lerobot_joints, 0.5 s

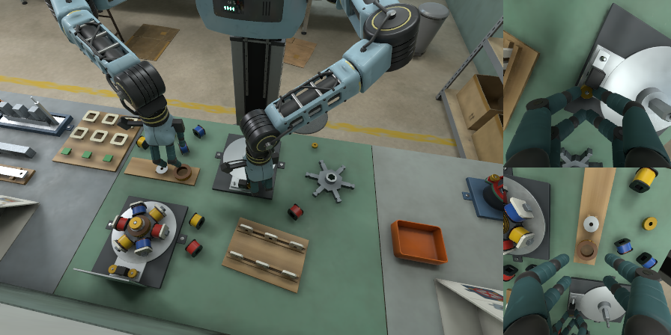R joints 93 33 -100 90 93 -81 -134, 508 -125 116, 0 0 -100, -98 -17 0, 48, tips 19 -32 131, 19 32 131, -19 32 131, -19 -32 131. L joints 93 24 -114 82 96 -68 81, 514 104 40, 0 0 -100, -91 -42 0, 13, tips 19 14 130, 19 -15 130, -19 -6 128, -19 4 128. Torso joints 685. Base. Camera 839 146 647, -52 -9 -85, -19 98 0
{"right_j1.pos": 92.8, "right_j2.pos": 32.7, "right_j3.pos": -99.9, "right_j4.pos": 89.6, "right_j5.pos": 92.6, "right_j6.pos": -81.5, "right_j7.pos": -133.5, "right_grip.pos": 43, "right_thumb_x.pos": 18.6, "right_thumb_y.pos": -32.2, "right_thumb_z.pos": 131.1, "right_index_x.pos": 18.6, "right_index_y.pos": 32.4, "right_index_z.pos": 131.4, "right_middle_x.pos": -18.6, "right_middle_y.pos": 32.0, "right_middle_z.pos": 131.1, "right_ring_x.pos": -18.6, "right_ring_y.pos": -32.0, "right_ring_z.pos": 131.2, "left_j1.pos": 92.7, "left_j2.pos": 23.8, "left_j3.pos": -114.0, "left_j4.pos": 81.9, "left_j5.pos": 96.1, "left_j6.pos": -67.8, "left_j7.pos": 81.3, "left_grip.pos": 11, "left_thumb_x.pos": 19.1, "left_thumb_y.pos": 13.8, "left_thumb_z.pos": 130.1, "left_index_x.pos": 18.6, "left_index_y.pos": -15.1, "left_index_z.pos": 129.7, "left_middle_x.pos": -18.6, "left_middle_y.pos": -6.2, "left_middle_z.pos": 128.2, "left_ring_x.pos": -18.6, "left_ring_y.pos": 3.8, "left_ring_z.pos": 127.7, "t1.pos": 685.3, "forward.pos": 0.0, "left.pos": 0.0, "turn_left.pos": 0.0}

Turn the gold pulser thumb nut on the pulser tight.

{"right_j1.pos": 92.7, "right_j2.pos": 32.5, "right_j3.pos": -100.0, "right_j4.pos": 89.5, "right_j5.pos": 92.5, "right_j6.pos": -81.4, "right_j7.pos": -133.4, "right_grip.pos": 44, "right_thumb_x.pos": 18.6, "right_thumb_y.pos": -32.3, "right_thumb_z.pos": 131.0, "right_index_x.pos": 18.6, "right_index_y.pos": 32.7, "right_index_z.pos": 131.4, "right_middle_x.pos": -18.6, "right_middle_y.pos": 32.2, "right_middle_z.pos": 131.0, "right_ring_x.pos": -18.6, "right_ring_y.pos": -32.2, "right_ring_z.pos": 131.1, "left_j1.pos": 91.6, "left_j2.pos": 22.7, "left_j3.pos": -113.1, "left_j4.pos": 78.0, "left_j5.pos": 96.1, "left_j6.pos": -68.2, "left_j7.pos": 37.8, "left_grip.pos": 0, "left_thumb_x.pos": 18.9, "left_thumb_y.pos": -8.0, "left_thumb_z.pos": 119.2, "left_index_x.pos": 18.6, "left_index_y.pos": 13.3, "left_index_z.pos": 113.7, "left_middle_x.pos": -18.6, "left_middle_y.pos": 17.7, "left_middle_z.pos": 112.5, "left_ring_x.pos": -18.6, "left_ring_y.pos": -19.8, "left_ring_z.pos": 111.7, "t1.pos": 686.7, "forward.pos": 0.0, "left.pos": 0.0, "turn_left.pos": 0.0}
